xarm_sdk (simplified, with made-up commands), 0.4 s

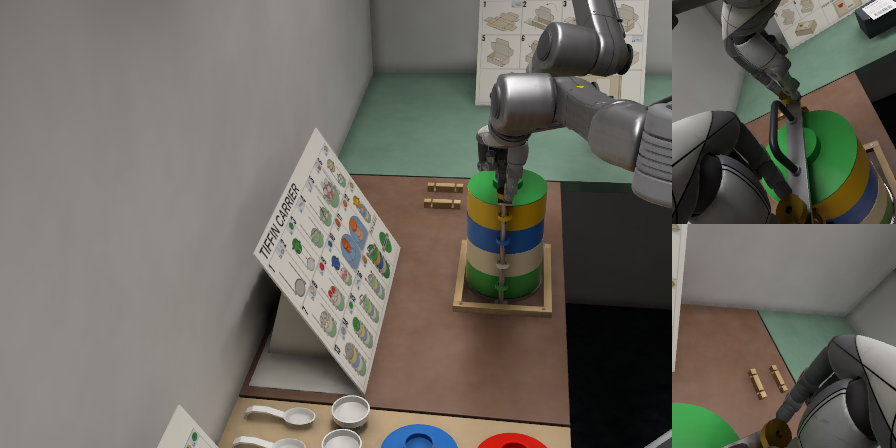R 558 -78 244, 1 0 -100, 63 -77 1, 13, tips 15 30 134, 17 70 135, 7 48 68, -11 47 60. L 559 87 244, 0 0 -100, -32 95 0, 13, tips 15 -30 134, 16 -69 135, 7 -48 68, -11 -47 60. Base. Camera 539 1319 950, 21 -82 -53, -98 -20 -7
right.set_servo_cartesian([558.3, -78.4, 244.5, 179.6, -0.2, 39.2])
right.set_gripper_position(106)
right.move_thumb(15.2, 29.9, 133.9)
right.move_index(16.6, 69.8, 135.3)
right.move_middle(7.3, 48.2, 67.9)
right.move_ring(-10.7, 47.0, 60.3)
left.set_servo_cartesian([559.2, 87.0, 243.6, -179.8, 0.0, -161.4])
left.set_gripper_position(103)
left.move_thumb(15.2, -30.0, 133.8)
left.move_index(16.2, -69.3, 135.2)
left.move_middle(7.4, -48.2, 67.9)
left.move_ring(-10.7, -46.8, 60.4)
base.move(0.0, 0.0, 0.0)

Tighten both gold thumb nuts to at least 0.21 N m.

right.set_servo_cartesian([558.9, -77.7, 244.5, 179.7, -0.1, 59.8])
right.set_gripper_position(122)
right.move_thumb(15.1, 28.8, 133.3)
right.move_index(16.6, 71.8, 135.2)
right.move_middle(7.3, 48.1, 68.1)
right.move_ring(-10.7, 46.3, 60.6)
left.set_servo_cartesian([559.5, 87.8, 243.3, -180.0, -0.1, -142.7])
left.set_gripper_position(125)
left.move_thumb(15.2, -27.7, 133.8)
left.move_index(16.5, -72.1, 135.3)
left.move_middle(7.3, -47.6, 68.4)
left.move_ring(-10.7, -46.2, 60.5)
